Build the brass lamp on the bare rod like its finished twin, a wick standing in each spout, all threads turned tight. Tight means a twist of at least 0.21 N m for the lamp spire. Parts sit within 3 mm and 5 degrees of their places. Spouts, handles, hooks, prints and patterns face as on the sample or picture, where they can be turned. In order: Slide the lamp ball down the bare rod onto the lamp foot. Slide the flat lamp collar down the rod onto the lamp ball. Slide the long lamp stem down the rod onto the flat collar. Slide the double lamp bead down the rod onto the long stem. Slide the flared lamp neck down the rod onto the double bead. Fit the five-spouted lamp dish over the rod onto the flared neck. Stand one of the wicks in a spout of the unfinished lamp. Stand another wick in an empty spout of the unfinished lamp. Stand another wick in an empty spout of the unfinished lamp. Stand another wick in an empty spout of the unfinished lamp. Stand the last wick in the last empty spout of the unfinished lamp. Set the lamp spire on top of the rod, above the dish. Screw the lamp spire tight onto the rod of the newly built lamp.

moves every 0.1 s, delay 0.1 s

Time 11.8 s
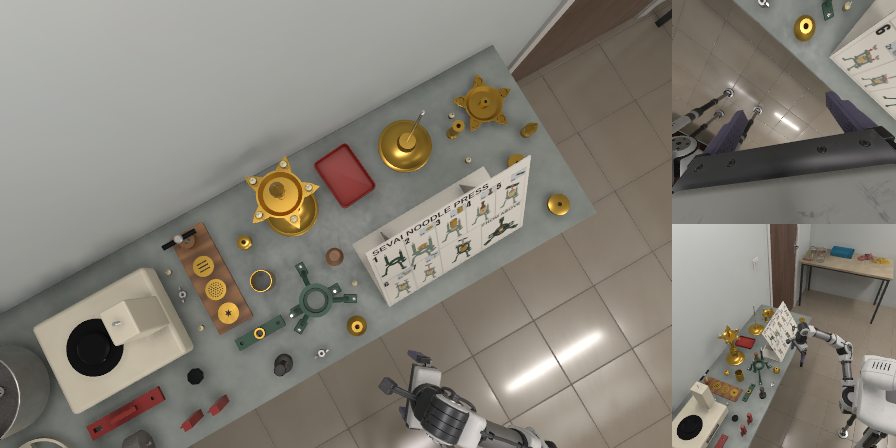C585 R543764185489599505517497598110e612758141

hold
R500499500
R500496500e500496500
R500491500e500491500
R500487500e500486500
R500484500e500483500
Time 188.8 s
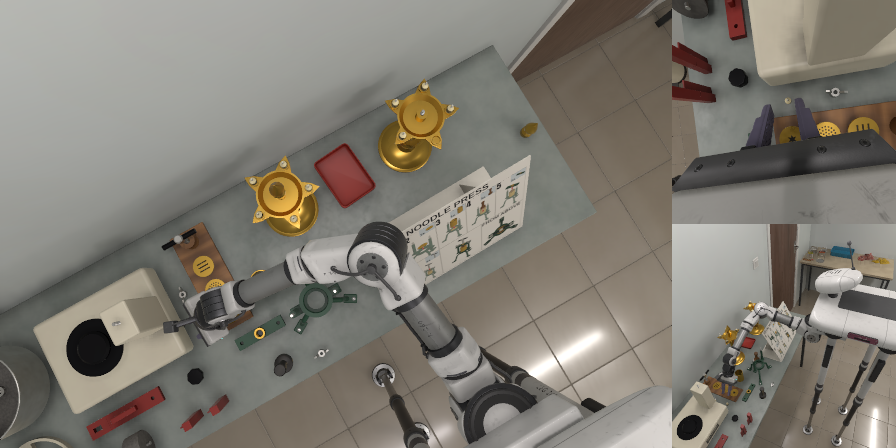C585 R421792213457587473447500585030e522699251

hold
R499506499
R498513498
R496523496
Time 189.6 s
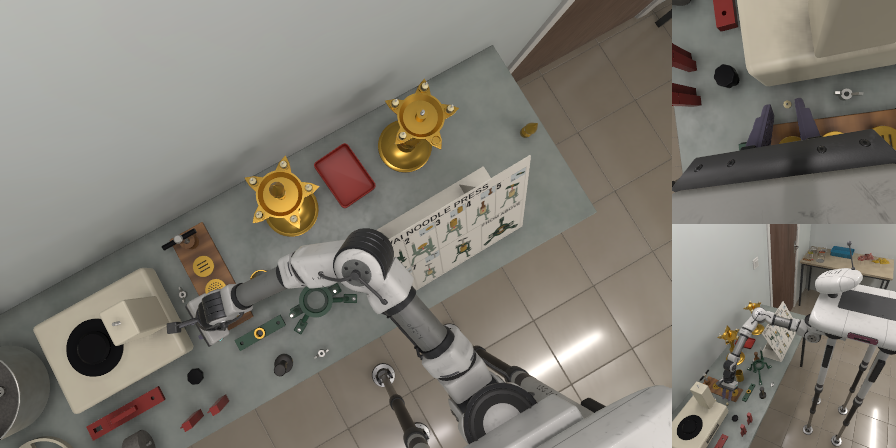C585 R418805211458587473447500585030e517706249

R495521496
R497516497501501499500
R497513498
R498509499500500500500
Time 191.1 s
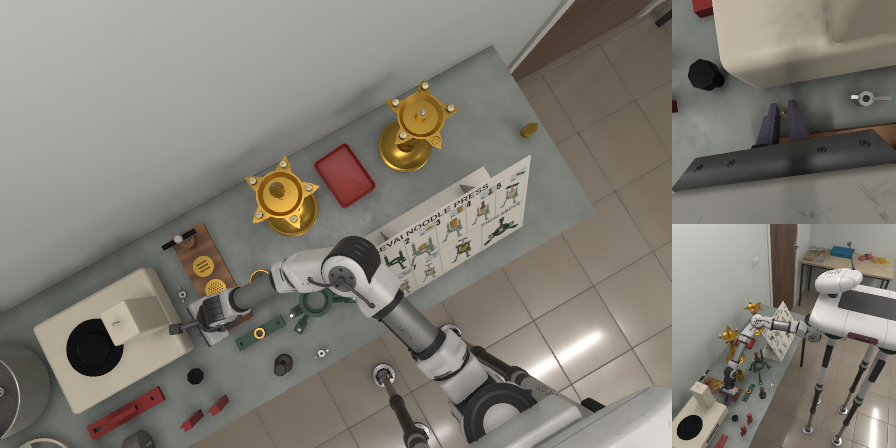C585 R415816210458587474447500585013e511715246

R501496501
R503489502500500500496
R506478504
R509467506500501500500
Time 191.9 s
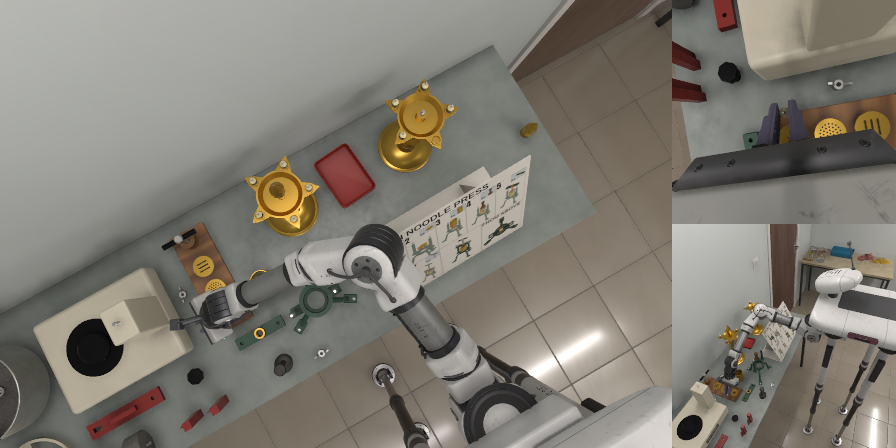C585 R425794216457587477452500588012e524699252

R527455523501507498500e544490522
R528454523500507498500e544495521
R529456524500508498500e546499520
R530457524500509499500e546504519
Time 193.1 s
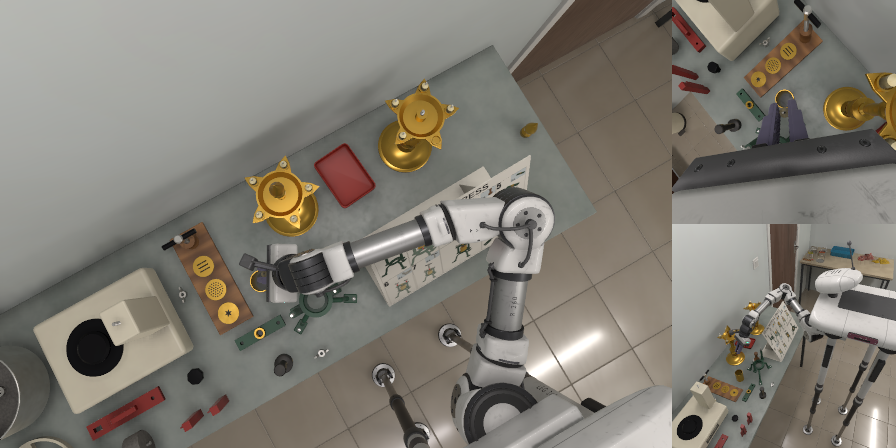C585 R469755246452588502503500600012e581697266

R546488531500520501500e551498488
R546488531500519501500
R546489531500519501500
R547491532500520500500
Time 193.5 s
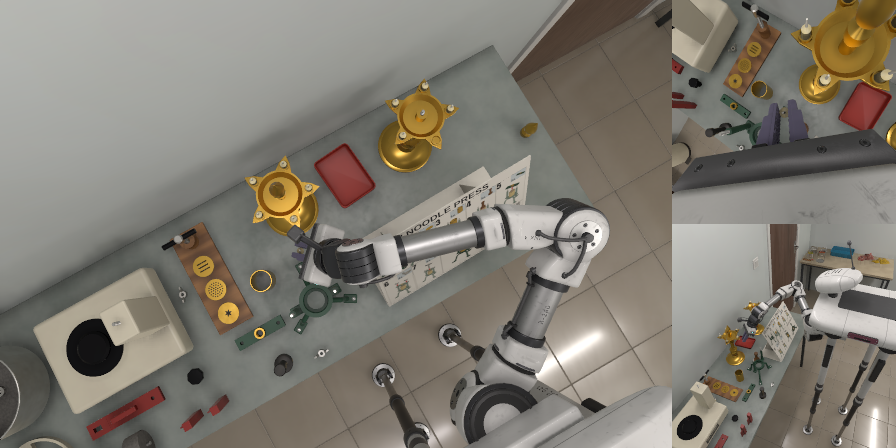C585 R491749260453587517535500594012e608696259

R547493534500520500500
R547494535500520500500
R547496536500520500500e535514482
R547497536500519499500e532517484
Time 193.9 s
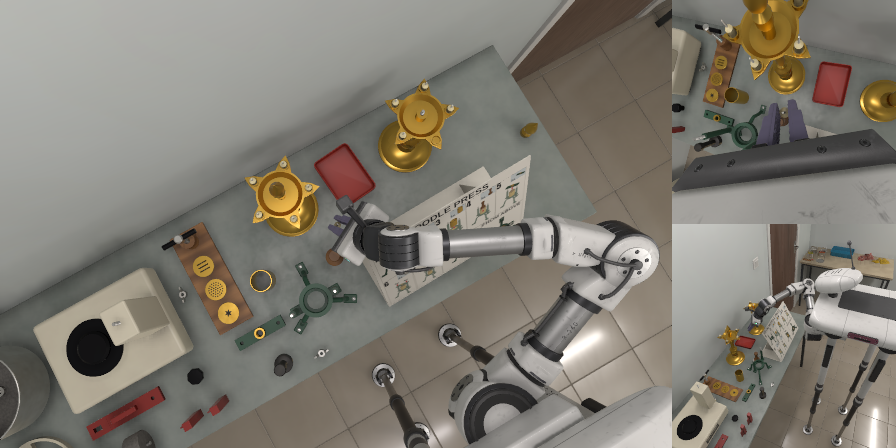C585 R511746273460586530560500580012e624697249

R547498537500519499500
R547498537500520500500
R547498536500520500500
R547498536499520500500
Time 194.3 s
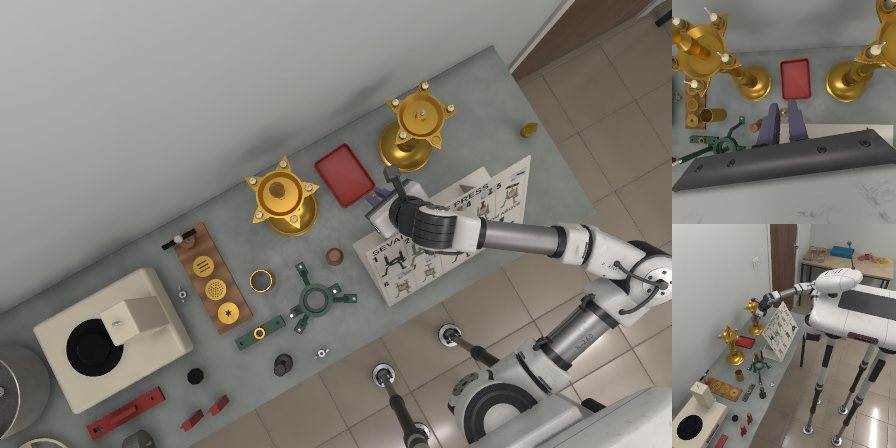C585 R531745288470587540580500560012e635699240

R548498536499520499500
R548498536500520500500
R545498534500519500500
R542498531500517500500
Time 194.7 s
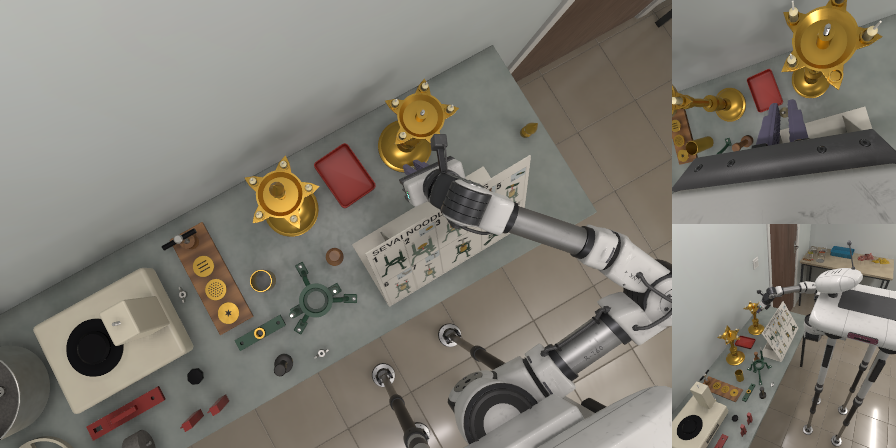C585 R551744302482587546594501535012e641699233

R535498526500514499500
R525499519500510499500
R515499512500507500500
R509500507500504500500
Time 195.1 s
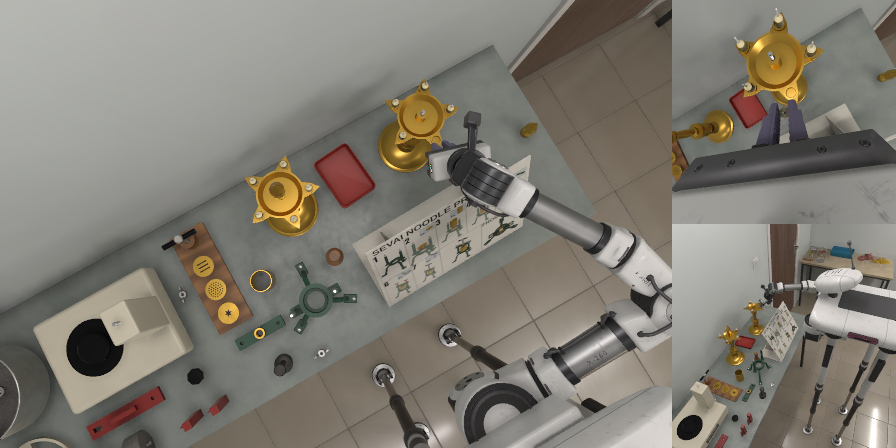C585 R562744310490587548598500520012e643698231

R505500503500502500500
hold
hold
hold
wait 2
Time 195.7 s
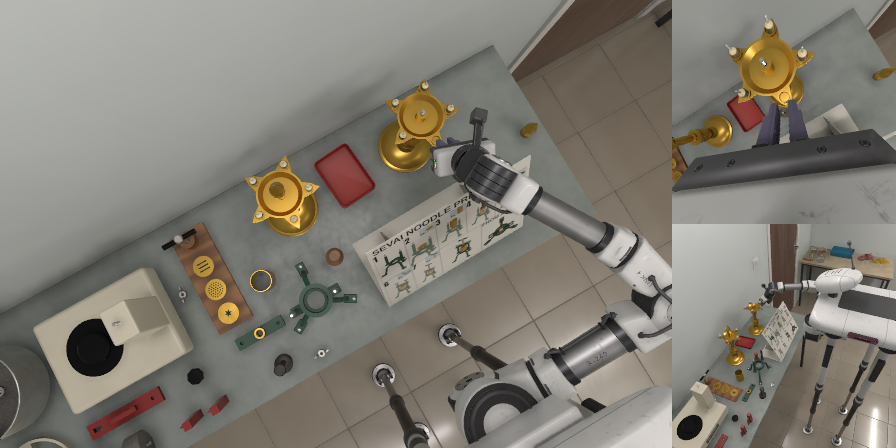C585 R563744311491587549598500518012e643698231

hold
R498504506
R496508511
R494513515
R494516514
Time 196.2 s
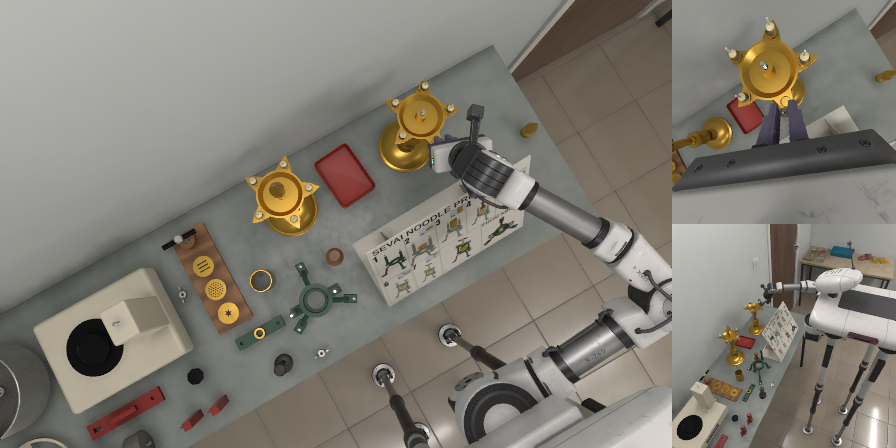C585 R562747314491587548598500518012e641699234

R496516509
R499513504
R500509501
R500506500
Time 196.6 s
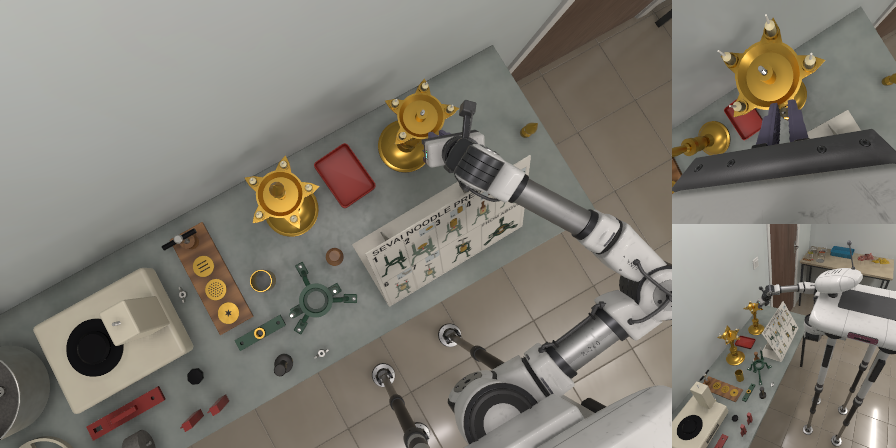C585 R561752317491587549598500518012e640702236

hold
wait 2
R501502500
R501501500
R501499500
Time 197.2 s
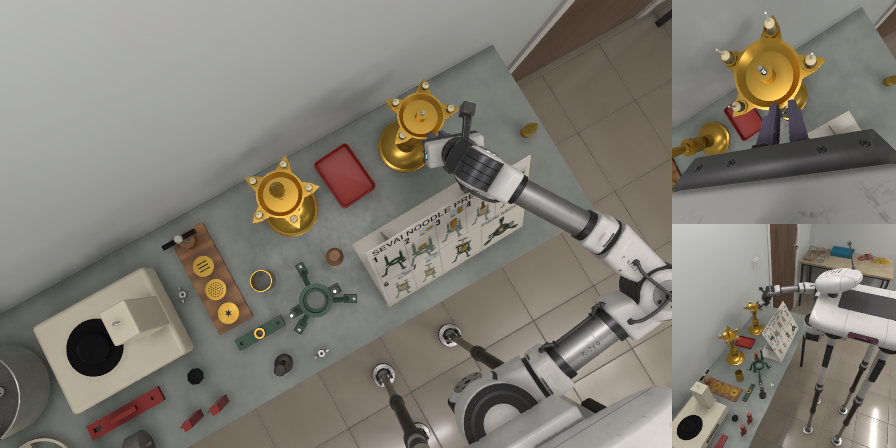C585 R561752317491587549598500518012e640702236

hold
R501499500
R502500500
R502501501
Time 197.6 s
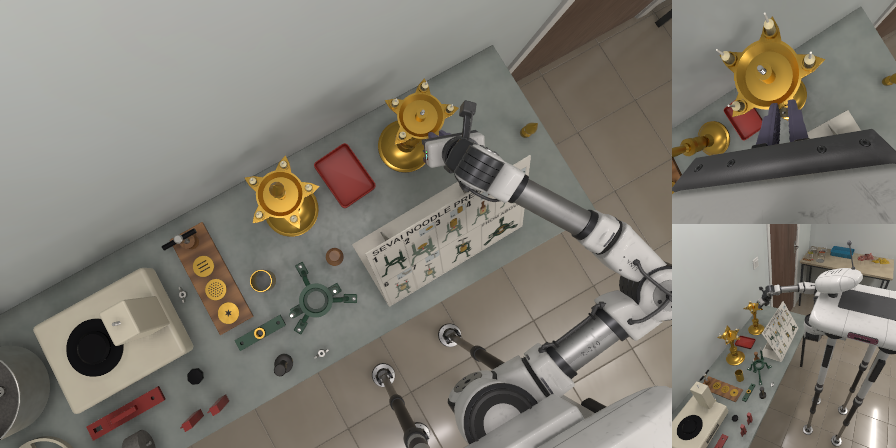C585 R562752317491587549598500518012e640702236

R501503501
R500503500
R500503499
hold
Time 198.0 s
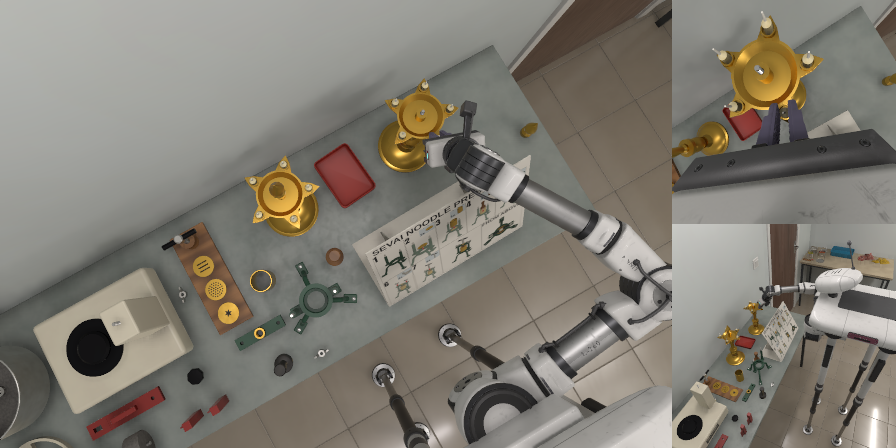C585 R562753317491587549598500518012e641702236

hold
hold
R500500500500500500516
hold
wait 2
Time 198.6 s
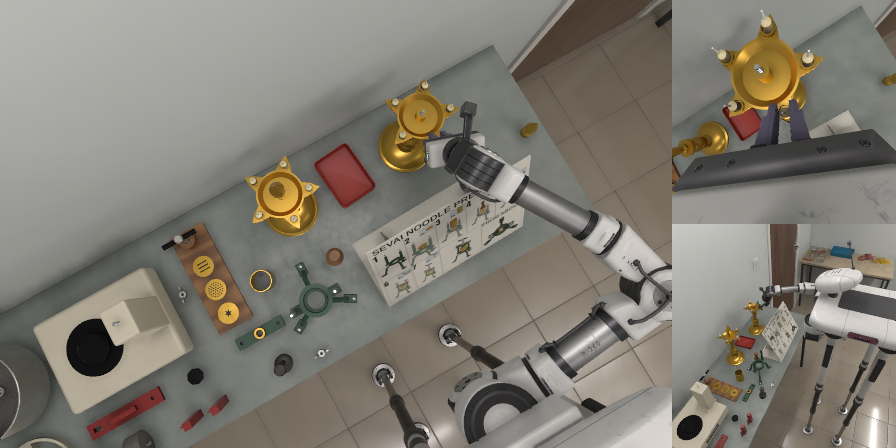C585 R562753317491587549598500518028e641702236

hold
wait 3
R500493499
R501484496500500500524
R501471494499498500500
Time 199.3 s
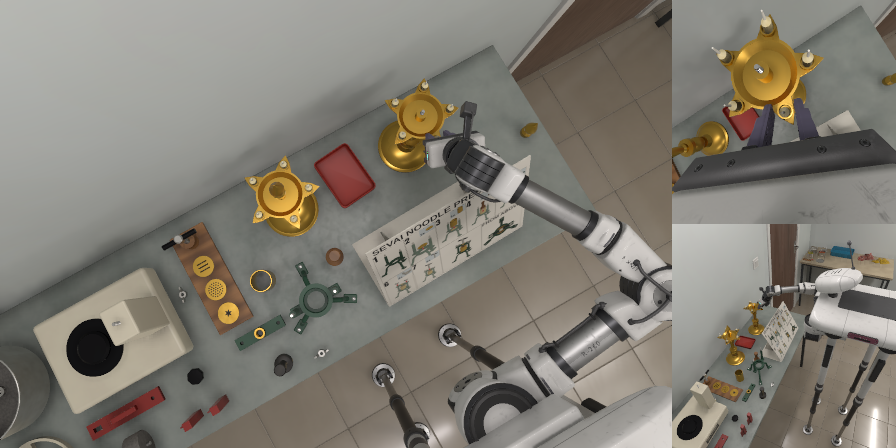C585 R562751317491587549598500518028e641701235

R501462494498495499500
R509462498497493499500
R521471504497492499500
R535493511
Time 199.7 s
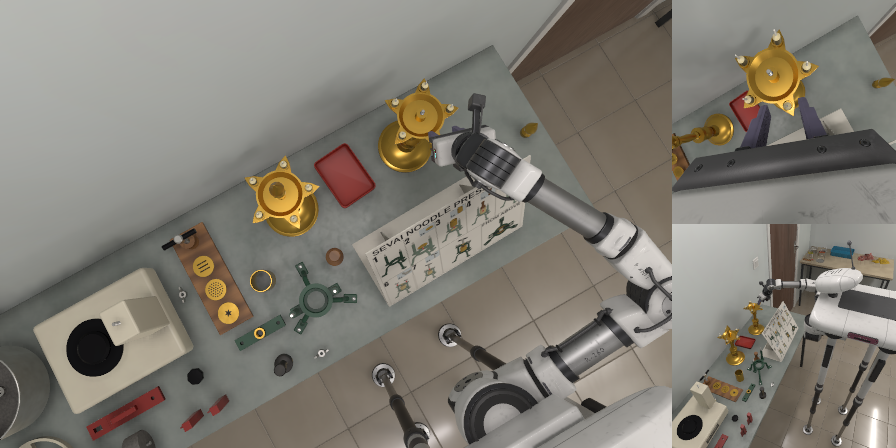C585 R564737315488589545597500525052e642697232

R544514516499500499500
R548525518
R549526518500503500500
R549525518500503500500
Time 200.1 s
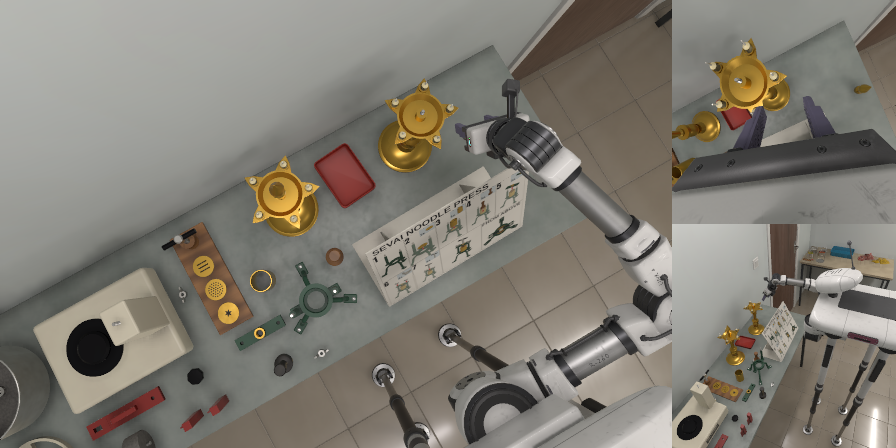C585 R582742321488590543596500527052e648704227

R549525518500503499500
R549525518500503499500
R548526518500503500500
R548526517500503500500
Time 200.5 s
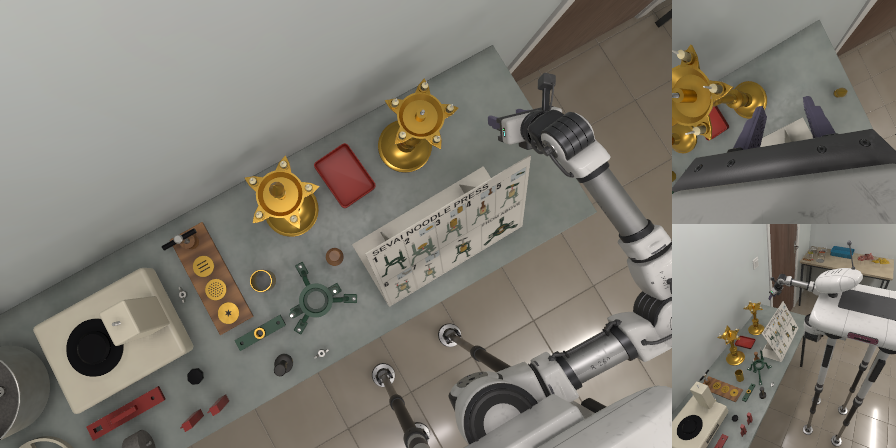C585 R603753328490590543597500523052e651712223

R548527517500503500500
R546530516501503500500
R543535514
R537541510502502500500
